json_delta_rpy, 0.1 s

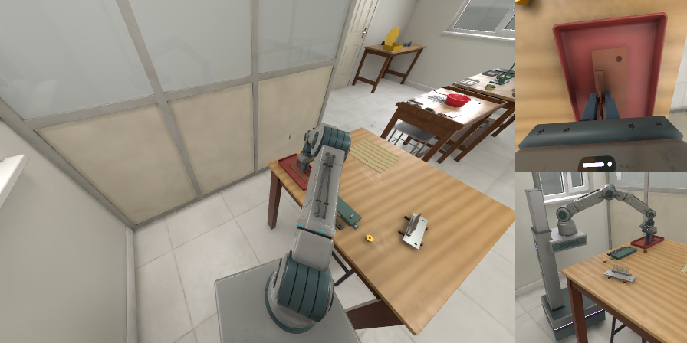R 611 -351 793, -1 0 -100, -19 98 1, 14. Base. Camera 1 126 1514, 67 -21 -71, -30 -96 0

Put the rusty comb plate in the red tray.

{"arm": {"position": {"x": -0.2, "y": 0.6, "z": -1.8}, "rotation": {"roll": -0.1, "pitch": 0.0, "yaw": 0.0}, "grip": 0.27}}
